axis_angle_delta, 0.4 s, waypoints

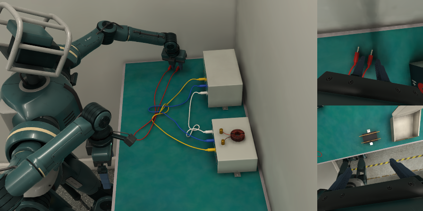R 281 -307 357, 0 0 -100, 0 -100 0, 110. L 508 620 23, 12 32 -94, 94 -35 0, 30. Base. Camera 491 -1168 1344, -4 75 -66, 100 -1 -8

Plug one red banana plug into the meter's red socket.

left position: 0.1 0.1 -0.6; rotation: 0.73 -0.65 0.21 0.1; gripper: 0.0
base: 0.0 0.0 0.0
